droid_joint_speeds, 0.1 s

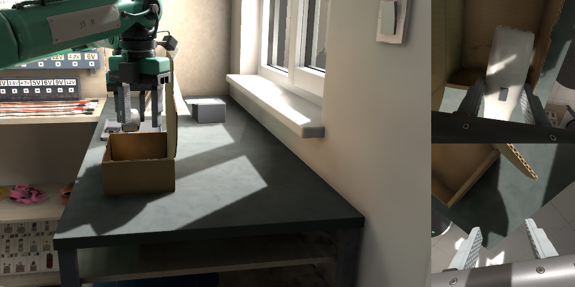R joints 110 48 -95 87 103 -100 -16, 632 -315 197, 0 1 -100, 83 -56 -1, 60. L joints 104 12 -94 82 103 -91 -20, 604 -29 134, 0 0 -100, -100 0 0, 48. Torso joints 481. Base. Camera 635 -1148 394, 17 94 -29, 99 -17 1

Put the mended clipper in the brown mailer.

[0.00, 0.00, 0.00, 0.00, 0.00, 0.00, 0.00, 0.45, -0.01, -0.52, -0.02, -0.41, 0.03, 0.04, 0.11, 0.59, 0.001, 0.000, 0.000, 0.00]
